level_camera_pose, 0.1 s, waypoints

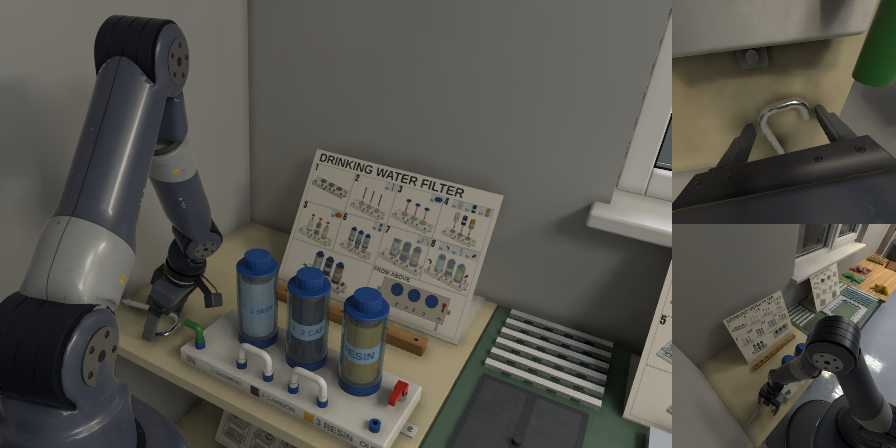R -293 670 874, -37 92 12, -32 0 -95, 86. Base. Camera 686, 3 45 89, 100 -6 0
R427668468463592512468500405086 B500500500

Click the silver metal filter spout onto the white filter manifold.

R427667469464592513467500406043 B500501500
